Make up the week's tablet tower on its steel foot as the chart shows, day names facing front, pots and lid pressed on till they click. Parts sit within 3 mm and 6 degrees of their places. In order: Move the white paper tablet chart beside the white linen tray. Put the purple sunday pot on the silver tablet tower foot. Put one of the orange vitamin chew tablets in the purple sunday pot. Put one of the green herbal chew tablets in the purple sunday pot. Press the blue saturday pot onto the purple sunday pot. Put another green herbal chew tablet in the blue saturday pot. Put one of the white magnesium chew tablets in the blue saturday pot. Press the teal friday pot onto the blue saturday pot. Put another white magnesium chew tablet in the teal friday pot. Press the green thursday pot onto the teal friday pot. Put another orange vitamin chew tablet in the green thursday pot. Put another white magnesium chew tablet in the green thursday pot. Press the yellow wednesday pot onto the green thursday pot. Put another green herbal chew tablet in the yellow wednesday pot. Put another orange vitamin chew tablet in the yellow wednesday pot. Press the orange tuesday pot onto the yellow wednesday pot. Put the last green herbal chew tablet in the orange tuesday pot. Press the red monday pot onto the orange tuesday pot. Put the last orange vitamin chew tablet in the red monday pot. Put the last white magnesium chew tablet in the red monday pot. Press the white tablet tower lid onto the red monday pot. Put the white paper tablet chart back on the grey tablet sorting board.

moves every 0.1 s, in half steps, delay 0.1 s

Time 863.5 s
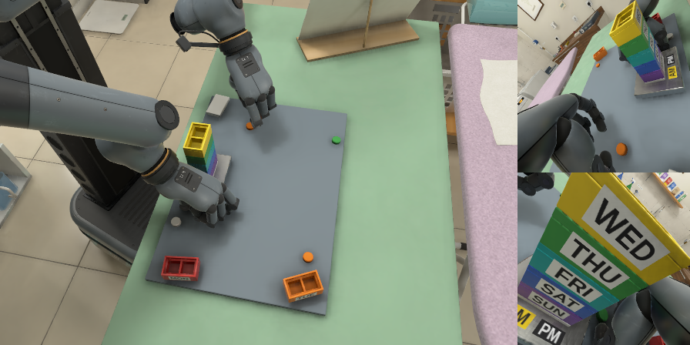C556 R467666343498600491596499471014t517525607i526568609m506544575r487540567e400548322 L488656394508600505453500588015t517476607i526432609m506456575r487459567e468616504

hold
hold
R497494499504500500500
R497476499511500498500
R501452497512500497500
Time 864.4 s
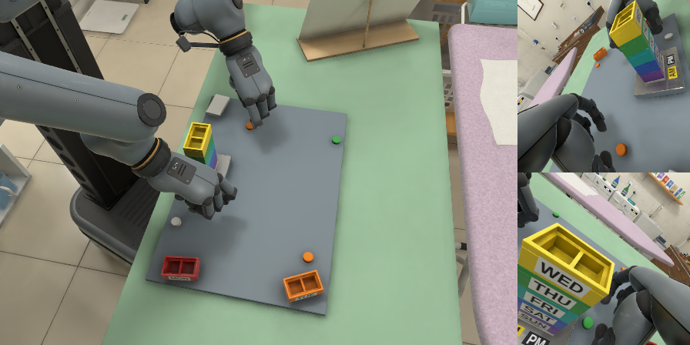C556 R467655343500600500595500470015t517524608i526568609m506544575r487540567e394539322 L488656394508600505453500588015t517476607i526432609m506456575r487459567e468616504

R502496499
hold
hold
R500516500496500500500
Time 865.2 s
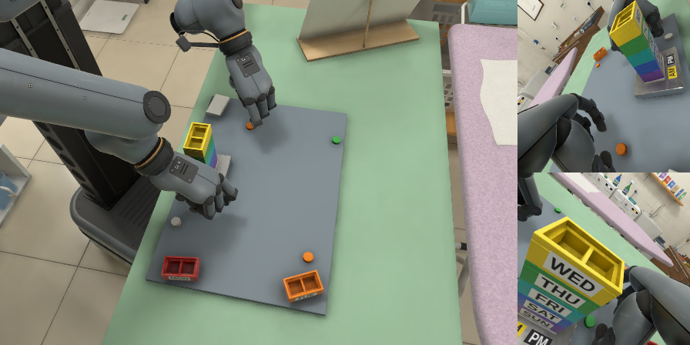C556 R467659343498600495595501470015t517524608i526568609m506544575r487540567e397542322 L488656394508600505453500588015t517476607i526432609m506456575r487459567e468616504

R498530501496500500500
R501518502
R501512502498500501500
R498510501
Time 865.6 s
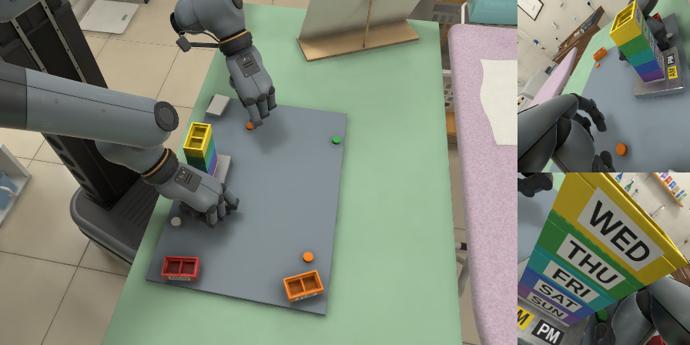C556 R467666343498600492595500470015t517524608i526568609m506544575r487540567e400548322 L488656394508600505453500588015t517476607i526432609m506456575r487459567e468616504

hold
hold
R497492499506500499500
R497476499511498498500
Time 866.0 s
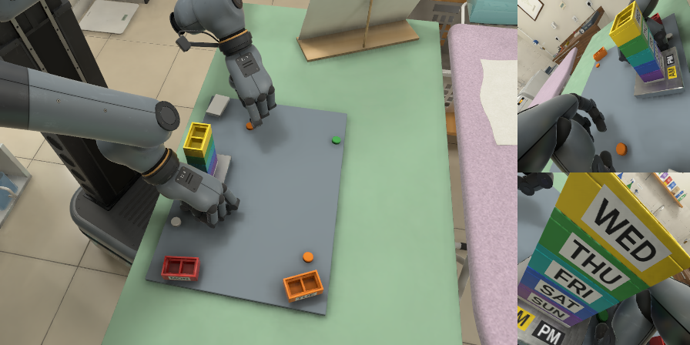C556 R467666343498600491595500470014t517525607i526568608m506544575r487540567e400548322 L488656394508600505453500588015t517476607i526432609m506456575r487459567e468616504

R499452498512498497500
R499438498510500497500
R500444500
R498462501503500501500
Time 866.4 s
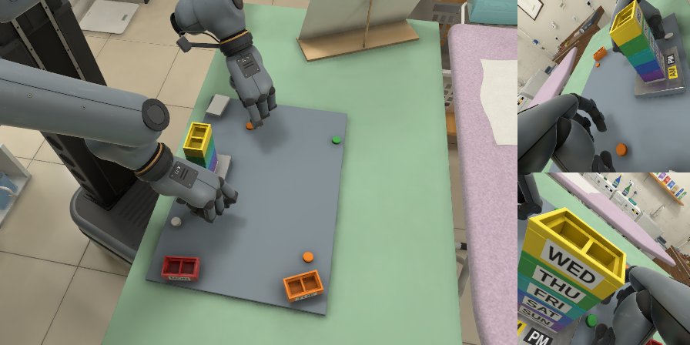C556 R467658343500600499596500471015t517524608i526568609m506544575r487540567e394541321 L488656394508600505453500588015t517476607i526432609m506456575r487459567e468616504

R500482500
hold
hold
R500500500
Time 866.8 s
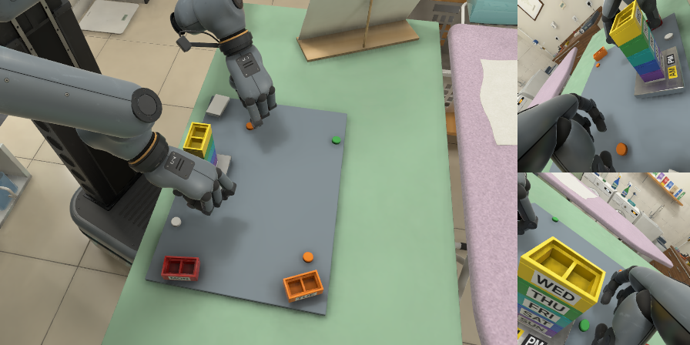C556 R467653343500600500596500471015t517524608i526568609m506544575r487540567e392537321 L488656394508600505453500588015t517476607i526432609m506456575r487459567e468616504

R500502500
R501516502496500500500
R501534502491500501500
R500548500489500502500
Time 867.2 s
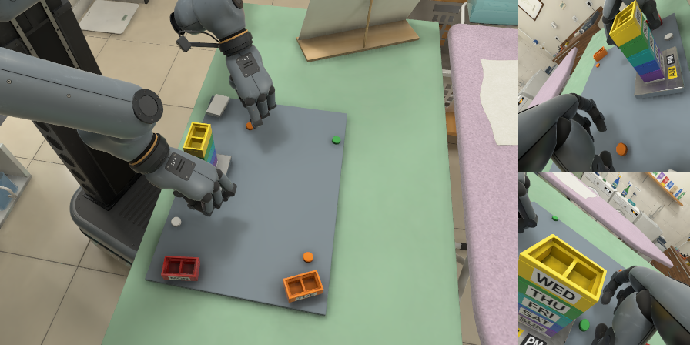C556 R467654343499600499596500471015t517524608i526568609m506544575r487540567e393539321 L488656394508600505453500588015t517476607i526432609m506456575r487459567e468616504

R501554502490500503500
R498544501492500502500
R499528503496500500500
R500518500
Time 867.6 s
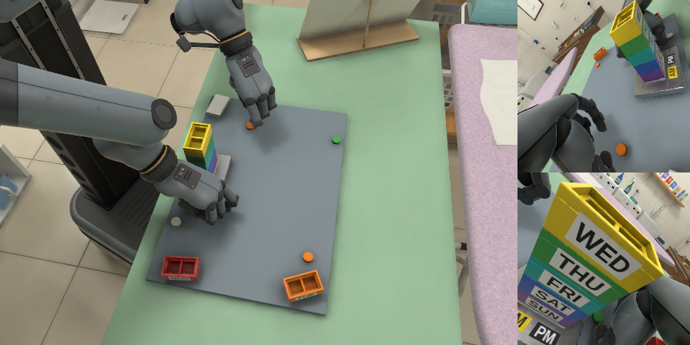C556 R467664343497600492596500471015t517524608i526568609m506544575r487540567e399547322 L488656394508600505453500588015t517476607i526432609m506456575r487459567e468616504

R500514500
R497510499498500501500
hold
hold
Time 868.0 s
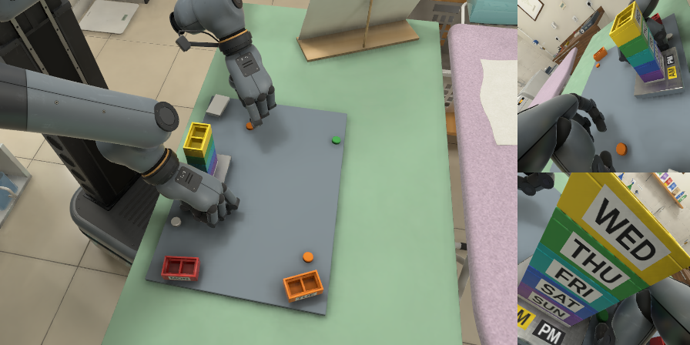C556 R467666343498600491596499471014t517525607i526568608m506544575r487540567e400549322 L488656395508600505453500588015t517476607i526432609m506456575r487459567e468616504

R497494499506500499500
R496476498512500497500e485474497
R501452497512500497500e478456499
R500438500511500498500
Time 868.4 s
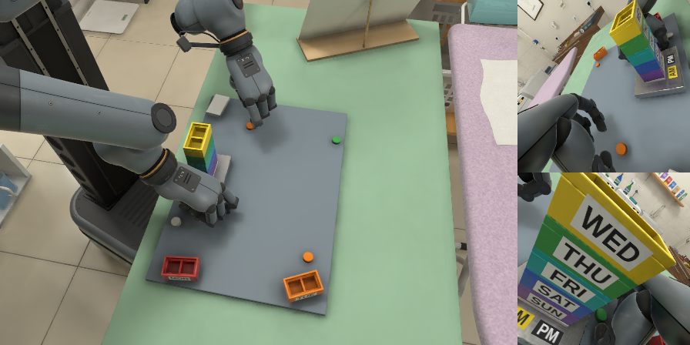C556 R467664343499600495596500471015t517524608i526569609m506544575r487540567e398546321 L488656394508600505453500588015t517476607i526432609m506456575r487459567e468616504

R500444500
R500462500
R500482500
hold
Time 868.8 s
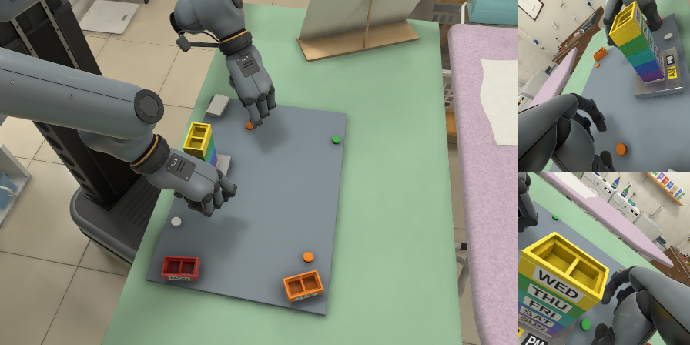C556 R467653343500600500596500471015t517524608i526569609m506544575r487540567e393538322 L488656394508600505453500588015t517476607i526432609m506456575r487459567e468616504

hold
hold
R501516502496500500500
R501536502492500502500
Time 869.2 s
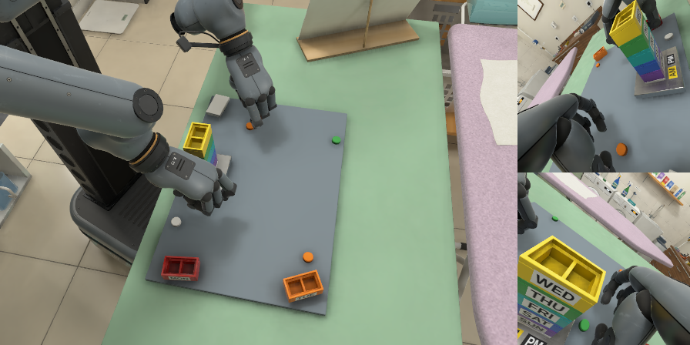C556 R467653343499600500596501471015t517524608i526569609m506544575r487540567e393537322 L488656394508600505453500588015t517476607i526432609m506456575r487459567e468616504

R498550501490500503500
R500554500492500502500
R501544502494500501500
R498528501494500501500
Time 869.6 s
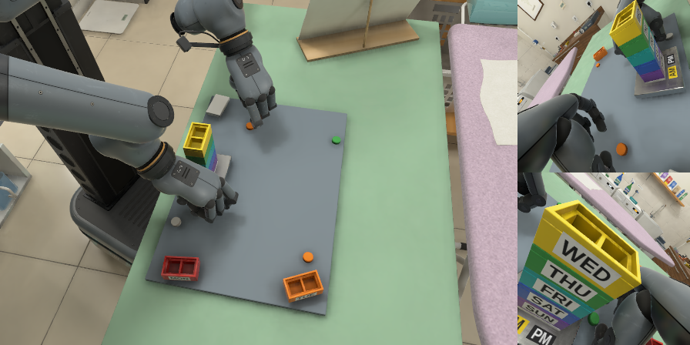C556 R467662343497600494596501471015t517524608i526569609m506544575r487540567e398544322 L488656394508600505453500588015t517476607i526432609m506456575r487459567e468616504

R498518501
R501514502
R498510501
R498510501500500500500
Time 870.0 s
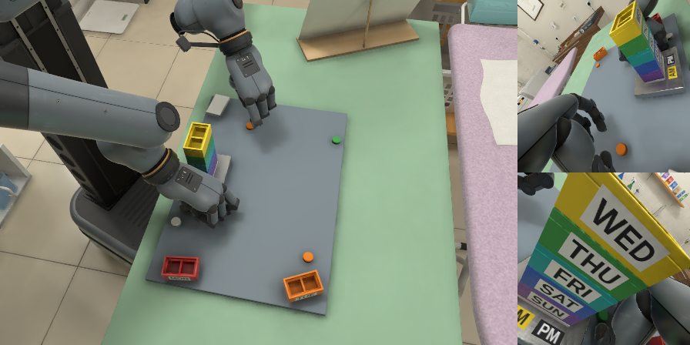C556 R467666343497600491596500471014t517525607i526568608m506544575r487540567e400548322 L488656394508600505453500588015t517476607i526432609m506456575r487459567e468616504

hold
hold
R497494499506500499500
R497476499511500498500
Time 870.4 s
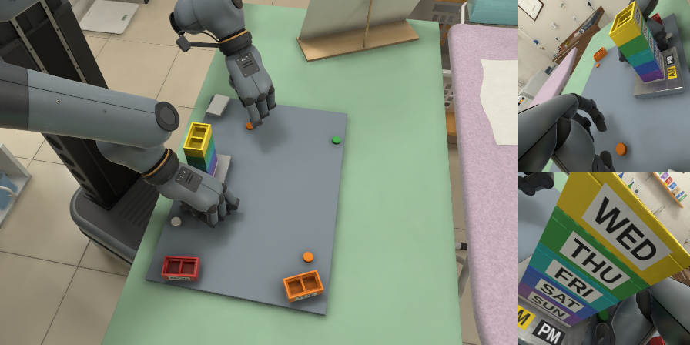C556 R467667343498600491596500471014t517525607i526567608m506544575r487540567e400548322 L488656394508600505453500588015t517476607i526432609m506456575r487459567e468616504

R499452498512500497500
R497438499510500497500e472446500
R500444500506500499500
R500462500
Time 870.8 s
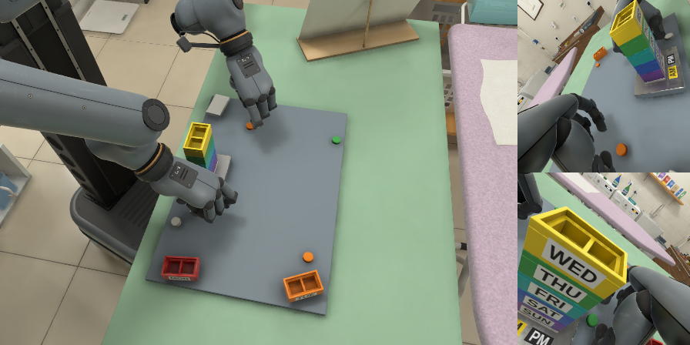C556 R467658343500600499596500471015t517524608i526568609m506544575r487540567e395541321 L488656394508600505453500588015t517476607i526432609m506456575r487459567e468616504

R500482500
hold
hold
hold
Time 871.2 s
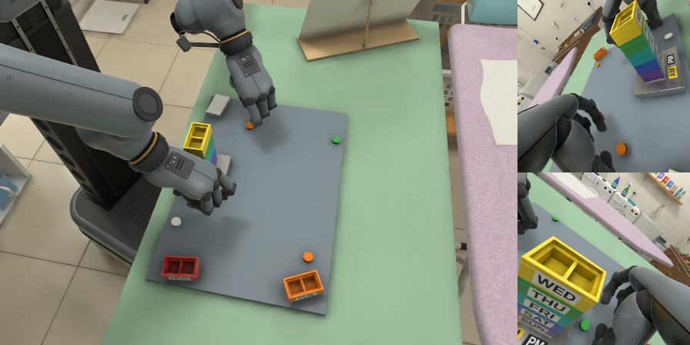C556 R467653343499600500596501471015t517524608i526568609m506544575r487540567e393537322 L488656394508600505453500588015t517476607i526432609m506456575r487459567e468616504

R501516502496500500500
R501534502491500501500
R501548502489500502500
R500554500490500503500
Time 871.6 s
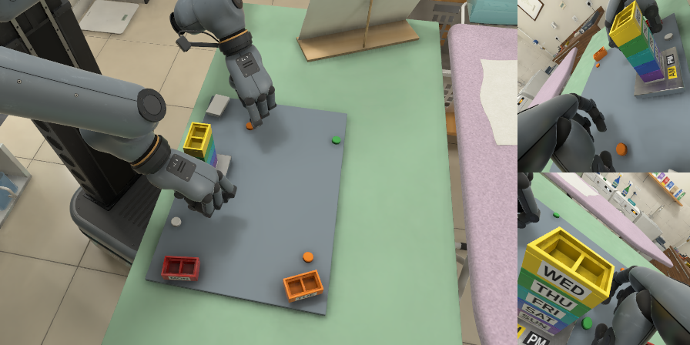C556 R467656343499600497596500471015t517524608i526568609m506544575r487540567e395540322 L488656394508600505453500588015t517476607i526432609m506456575r487459567e468616504

R500544500492500502500
R498530501
R500518500497500499500
R500514500
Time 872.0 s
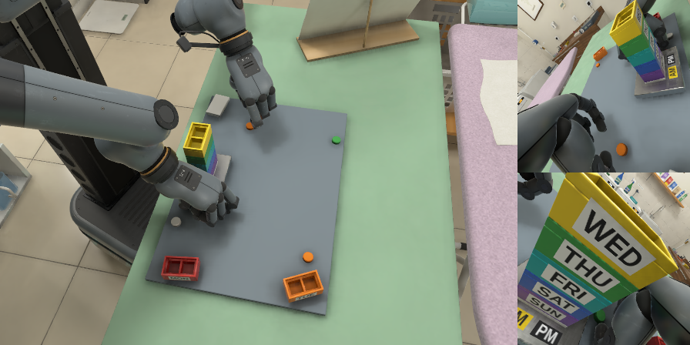C556 R467666343497600492596500471015t517524608i526568609m506544575r487540567e400547322 L489656394508600505453500588015t517476607i526432609m506456575r487459567e468616504

hold
hold
hold
R498494501504500500500
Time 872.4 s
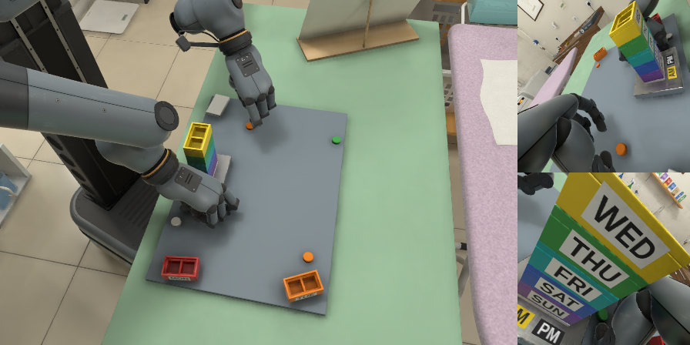C556 R467666343498600491596499471014t517525607i526568608m506544575r487540567e400548322 L488656394508600505453500588015t517476607i526432609m506456575r487459567e468616504

R497476499511500498500
R499452498512500497500
R499436498511500498500
R500444500506500499500
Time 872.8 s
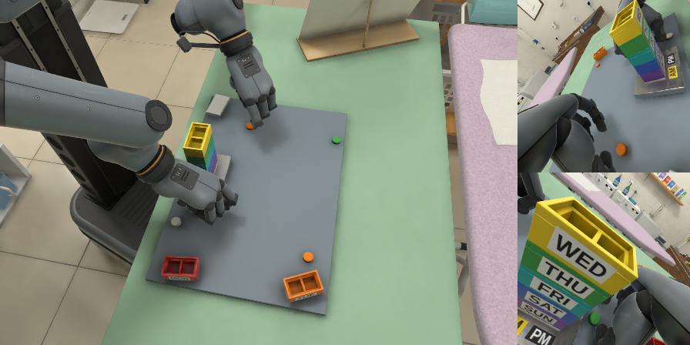C556 R467660343499600498596500471015t517524608i526568609m506544575r487540567e396544321 L488656394508600505453500588015t517476607i526432609m506456575r487459567e468616504

R501464502
R500484500
hold
hold
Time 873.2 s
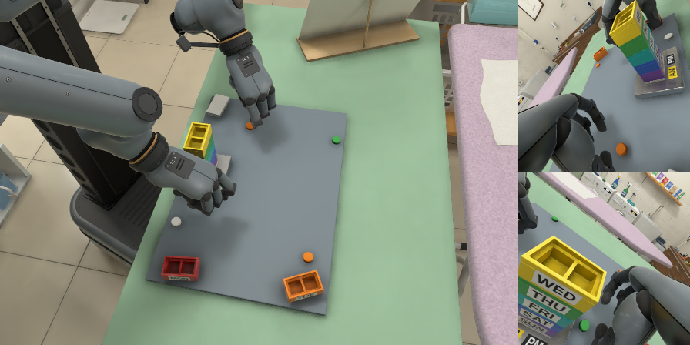C556 R467653343500600500596500471015t517524608i526568609m506544575r487540567e393537321 L488656394508600505453500588015t517476607i526432609m506456575r487459567e468616504

R500500500
R501502502
R501516502497500502500
R501532502492500502500e523520503
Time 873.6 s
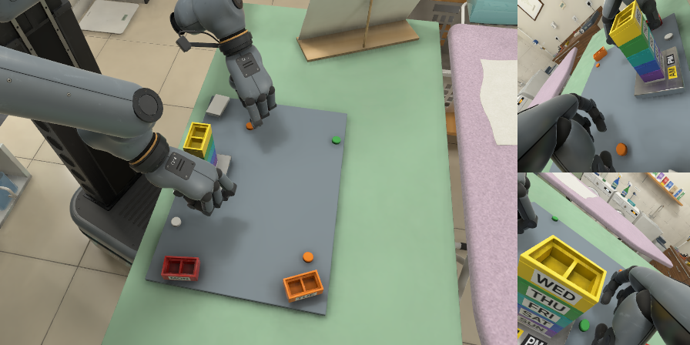C556 R467653343499600499596500471015t517524608i526568609m506544575r487540567e393538322 L488656394508600505453500588015t517476607i526432609m506456575r487459567e468616504

R500548500489500502500e530532503
R498554501490500503500
R499542503492500502500
R501528502
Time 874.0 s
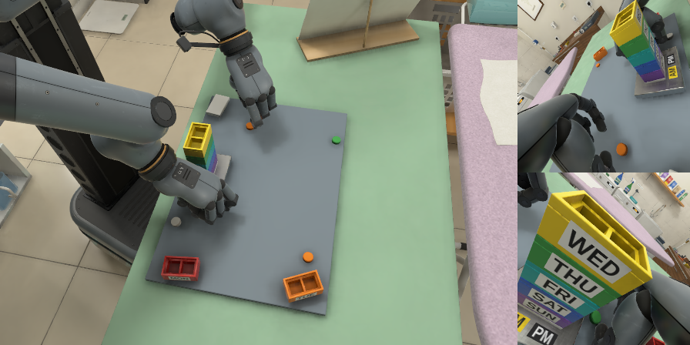C556 R467664343497600493596501471015t517524608i526568609m506544575r487540567e399544322 L488656394508600505453500588015t517476607i526432609m506456575r487459567e468616504

R500518500497500499500
R498514501
R498510501
hold
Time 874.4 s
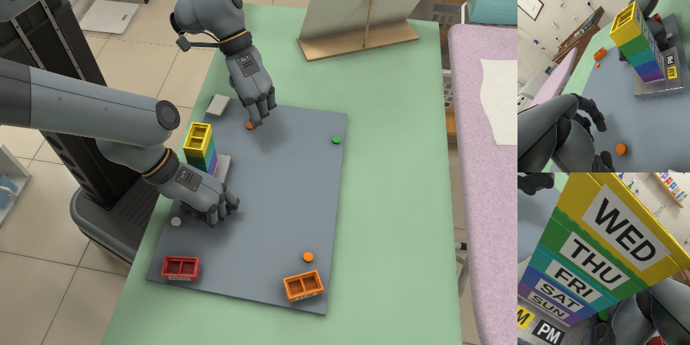C556 R467666343498600491596500471015t517525607i526568609m506544575r487540567e401548323 L488656394508600505453500588015t517476607i526432609m506456575r487459567e468616504

hold
R497492499506500499500
R497476499511500498500
R501452497512500497500
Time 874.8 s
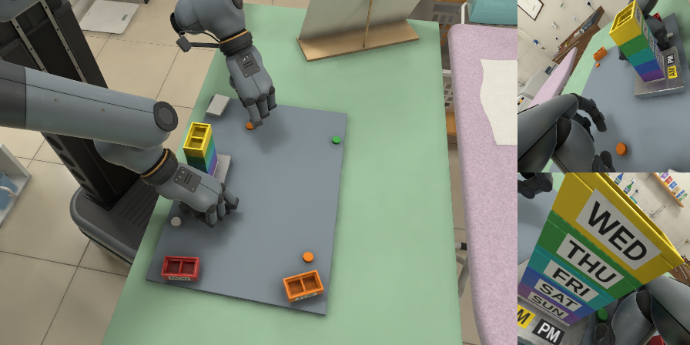C556 R467665343498600494596500471015t517524608i526568609m506544575r487540567e400547322 L488656394508600505453500588015t517476607i526432609m506456575r487459567e468616504

R499436498511500498500
R498444501506500499500
R501464502
R502484499
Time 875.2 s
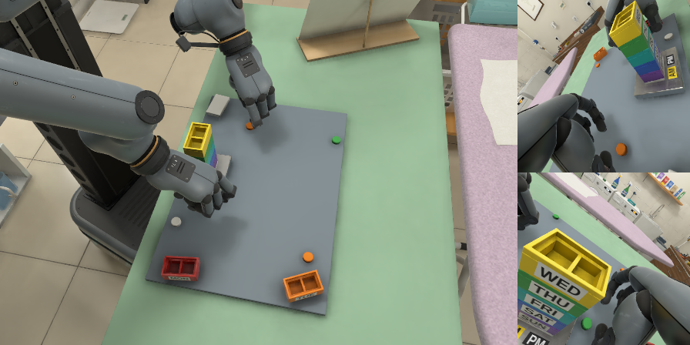C556 R467654343500600500596500471015t517524608i526569609m506544575r487540567e394539322 L488656394508600505453500588015t517476607i526432609m506456575r487459567e468616504

hold
R500500500
hold
R498502501
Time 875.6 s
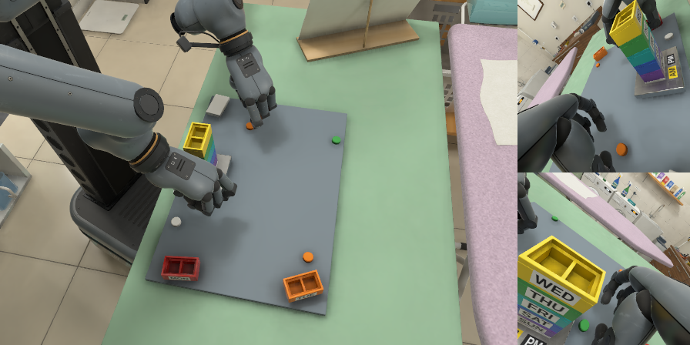C556 R467653343499600500596501471015t517524608i526569609m506544575r487540567e393537322 L488656394508600505453500588015t517476607i526432609m506456575r487459567e468616504

R499516503496500500500
R501534502492500502500
R500548500490500503500
R500554500490500503500
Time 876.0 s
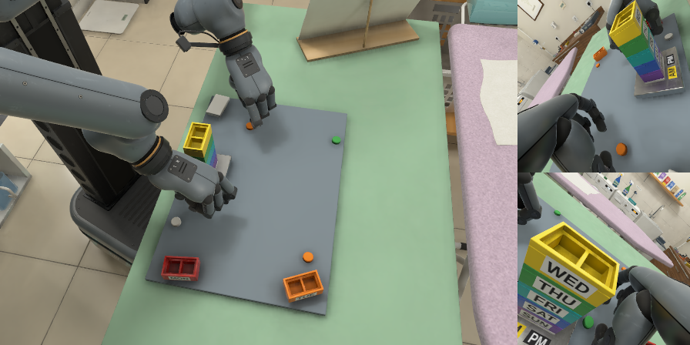C556 R467658343498600496596501471015t517524608i526569609m506544575r487540567e395540322 L488656394508600505453500588015t517476607i526432609m506456575r487459567e468616504

R499544503494500501500
R498528501496500500500
R498518501
R498514501
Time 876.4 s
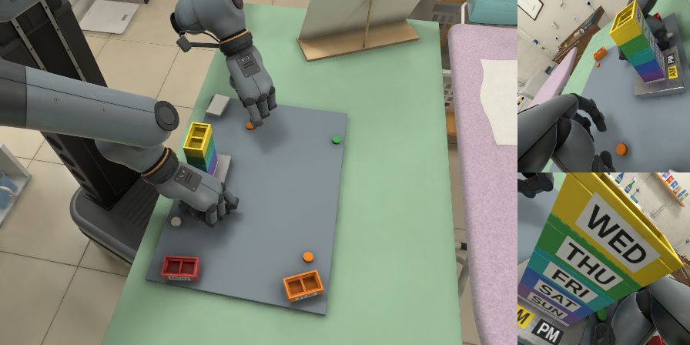C556 R467666343497600492596501471015t517524608i526568609m506544575r487540567e400547322 L488656394508600505453500588015t517476607i526432609m506456575r487459567e468616504

R498510501
hold
hold
R498494501504500500500
R497476499511500498500e485476497
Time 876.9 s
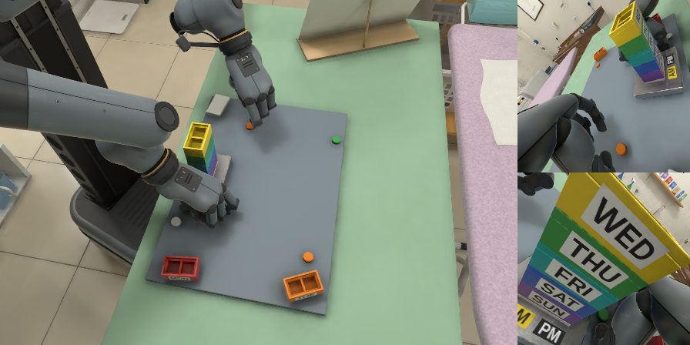C556 R467666343498600492596500471014t517525607i526568608m506544575r487540567e400548322 L488656394508600505453500588015t517476607i526432609m506456575r487459567e468616504

R499452498511500496500e476458498
R499436498510500497500e472450500
R500446500
R500464500
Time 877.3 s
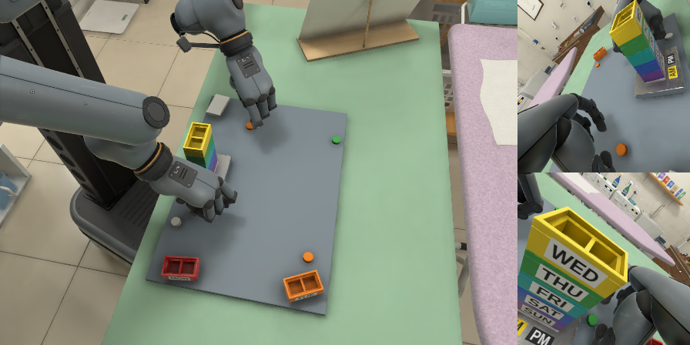C556 R467658343500600499596500471015t517524608i526569609m506544575r487540567e395541322 L488656394508600505453500588015t517476607i526432609m506456575r487459567e468616504

R500482500
hold
R500500500
hold
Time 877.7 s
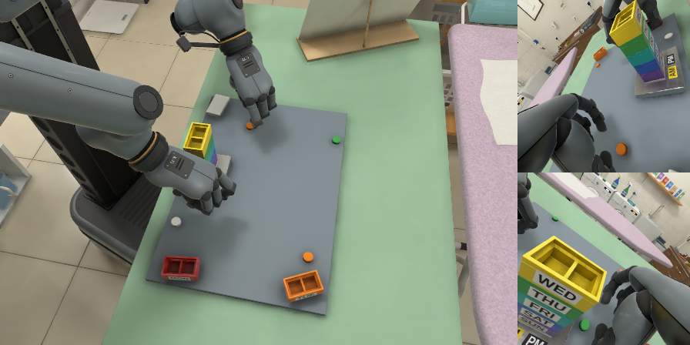C556 R467653343499600499596500471015t517524608i526569609m506544575r487540567e394536322 L488656394508600505453500588015t517476607i526432609m506456575r487459567e468616504

R500502500
R500516500497500499500
R501534502494500501500
R501550502490500503500
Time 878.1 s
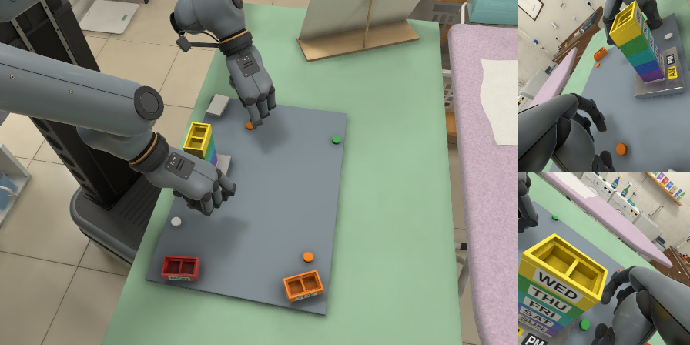C556 R467654343500600499596500471015t517524608i526569609m506544575r487540567e394538322 L488656394508600505453500588015t517476607i526432609m506456575r487459567e468616504

R501554502490500503500
R501544502494500501500
R499528503496500500500
R499518498
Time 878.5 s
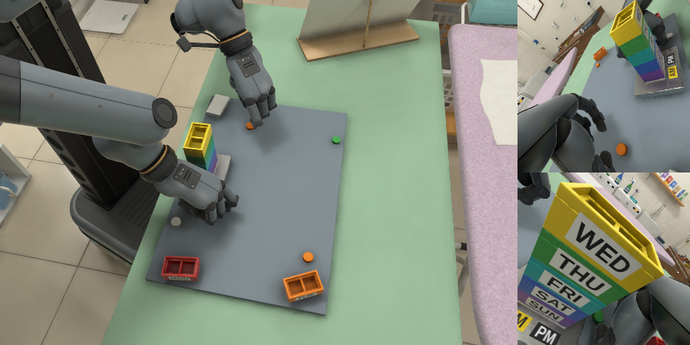C556 R467665343497600493596500471015t517524608i526569609m506544575r487540567e400546322 L489656394508600505453500588015t517476607i526432609m506456575r487459567e468616504

R500514500
hold
R497510499
hold
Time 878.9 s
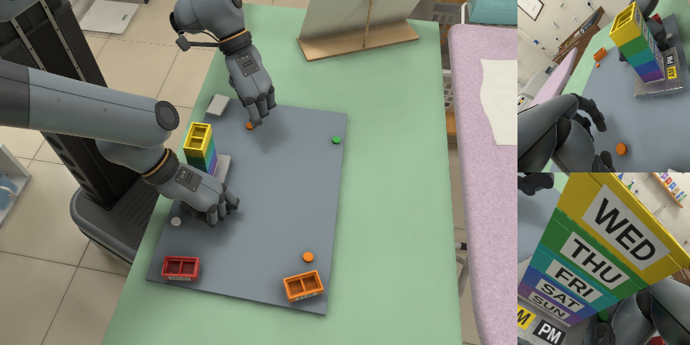C556 R467666343498600491596499471014t517525607i526568608m506544575r487540567e401548322 L488656395509600505453500588015t517476607i526432609m506456575r487459567e468616504

hold
R497494499504500500500
R497476499511500498500
R501452497511500498500
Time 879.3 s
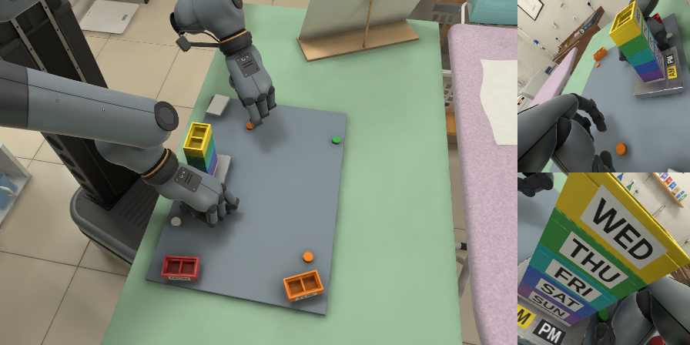C556 R467666343498600493596500471015t517525608i526568609m506544575r487540567e400548322 L488656394508600505453500588015t517476607i526432609m506456575r487459567e468616504

R499438498510500497500
R498446501506500499500
R501462502
R503482501
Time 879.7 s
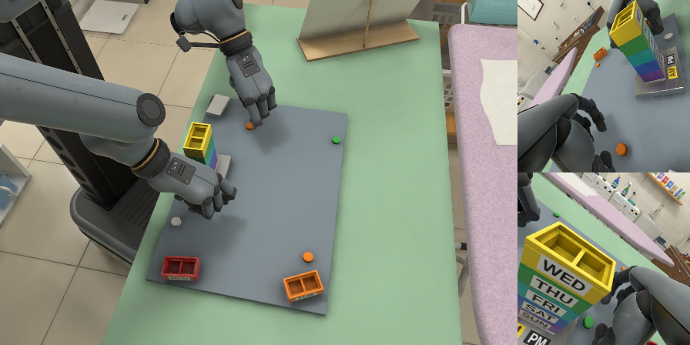C556 R467655343500600500596500471015t517524608i526568609m506544575r487540567e394539321 L488656394508600505453500588015t517476607i526432609m506456575r487459567e468616504

hold
R500500500
hold
R498502501
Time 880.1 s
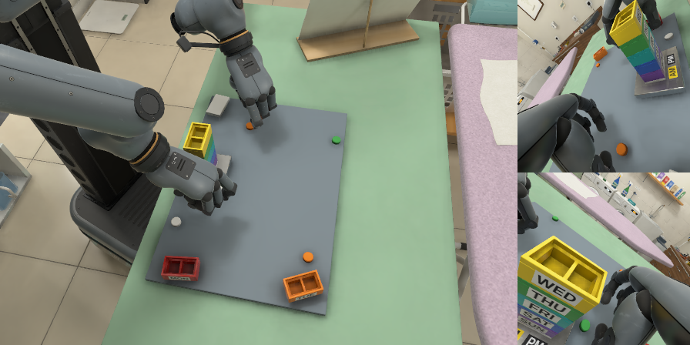C556 R467653343499600500596501471015t517524608i526568609m506544575r487540567e393537322 L489656394508600505453500588015t517476607i526432609m506456575r487459567e468616504

R498516501496500500500
R500532500492500502500
R500548500490500503500
R500554500489500502500
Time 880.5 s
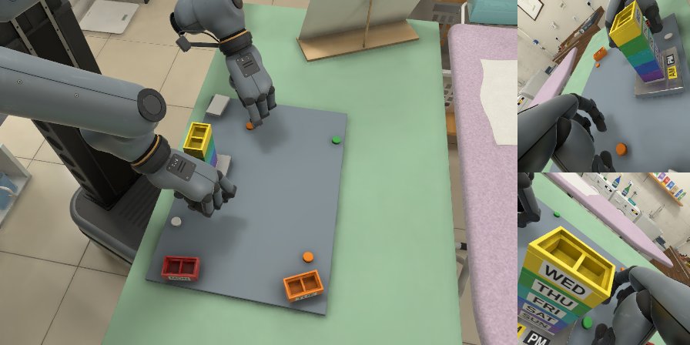C556 R467656343499600497596501471015t517524608i526568609m506544575r487540567e395540322 L488656394508600505453500588015t517476607i526432609m506456575r487459567e468616504

R500542500493500500500
R498528501496500500500
R500518500
R500514500
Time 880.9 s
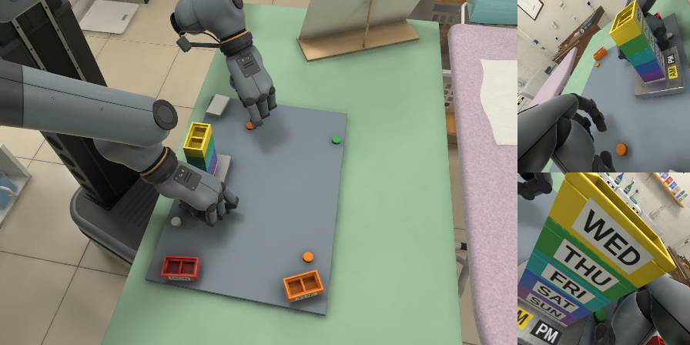C556 R467666343497600492596500471015t517524608i526568609m506544575r487540567e400547322 L488656394508600505453500588015t517476607i526432609m506456575r487459567e468616504

hold
hold
hold
R497492499504500500500
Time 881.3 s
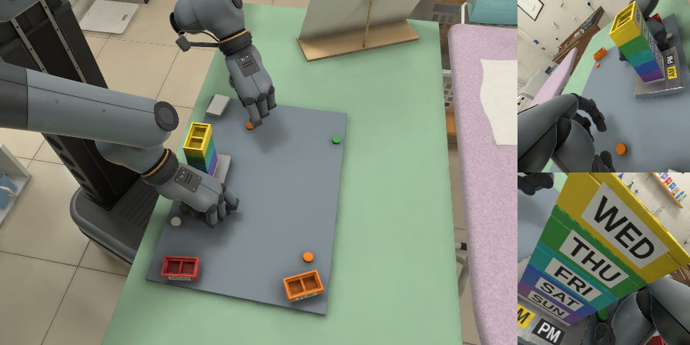C556 R467666343498600491596499471014t517525607i526568609m506544575r487540567e400548322 L488656394508600505453500588015t517476607i526432609m506456575r487459567e468616504

R497476499511500498500
R499452498512500497500
R500438500511500498500
R500446500506500499500
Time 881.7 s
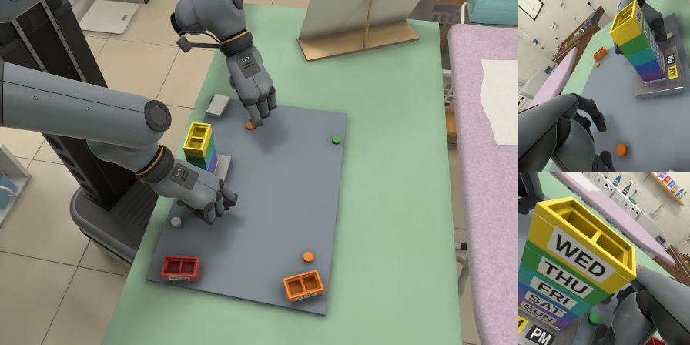C556 R467659343499600498596500471015t517524608i526568609m506544575r487540567e396544321 L488656394508600505453500588015t517476607i526432609m506456575r487459567e468616504

R500464500
R500482500
hold
R500500500
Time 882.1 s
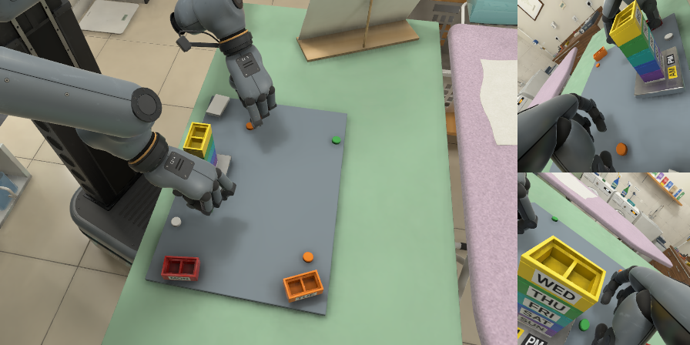C556 R467653343500600500596500471015t517524608i526568609m506544575r487540567e392538321 L488656394508600505453500588015t517476607i526432609m506456575r487459567e468616504

hold
R500502500
R501516502497500502500
R501534502492500502500
R501548502489500502500
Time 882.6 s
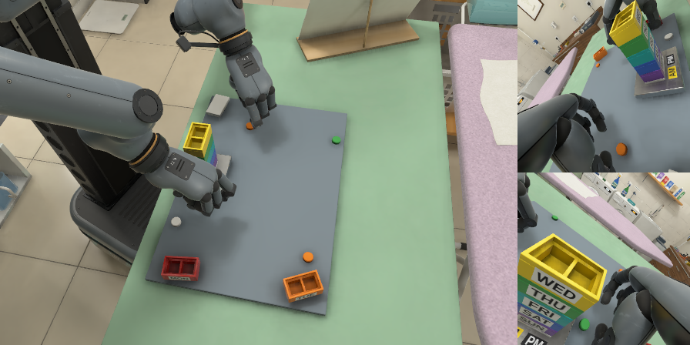C556 R467654343499600499596501471015t517524608i526568609m506544575r487540567e394538322 L488656394508600505453500588015t517476607i526432609m506456575r487459567e468616504

R501554502489500502500
R500544500492500502500
R498528501496500500500
R498518501
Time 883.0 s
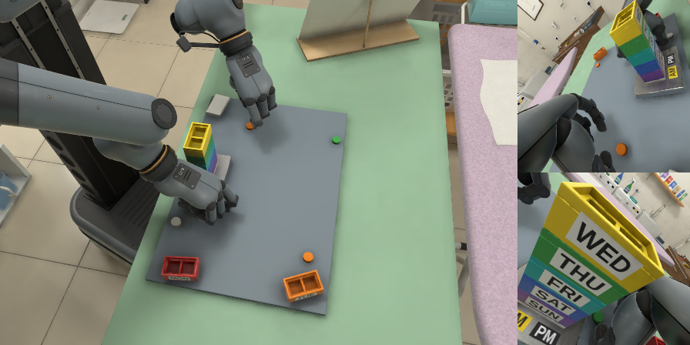C556 R467664343497600492596501471015t517524608i526568609m506544575r487540567e399547322 L488656394508600505453500588015t517476607i526432609m506456575r487459567e468616504

R498514501
R498510501
hold
hold
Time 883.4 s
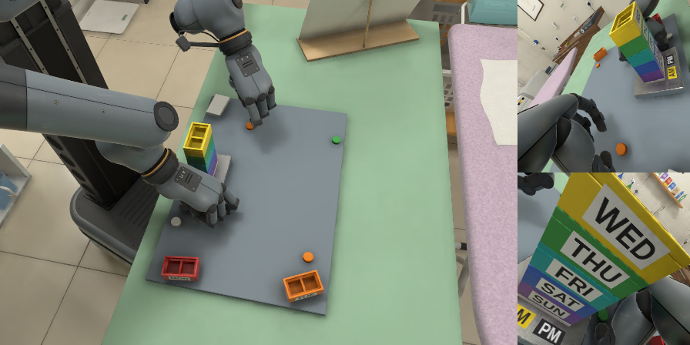C556 R467666343498600491596499471014t517525607i526568609m506544575r487540567e400549322 L488656394509600505453500588015t517476607i526432609m506456575r487459567e468616504

R499494498505500501500
R499476498511500498500e485474497
R501452497512500497500
R498438501511500498500
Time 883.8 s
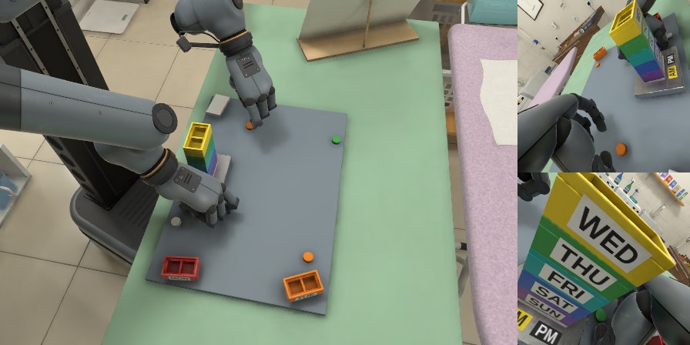C556 R467664343498600495596500470015t517524608i526569609m506544575r487540567e398546321 L488656394508600505453500588015t517476607i526432609m506456575r487459567e468616504

R498444501
R501462502
R502482499
hold
